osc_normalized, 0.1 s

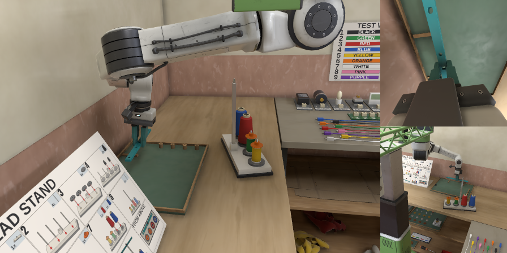R 808 -203 102, 13 0 -99, -99 -5 -13, 18. Base. Camera 426 712 548, 20 -90 -38, -98 -20 -4

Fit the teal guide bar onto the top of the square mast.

[-0.097, -0.040, 0.105, -0.004, 0.009, 0.019, 1.00, 0.000, 0.000, 0.000]
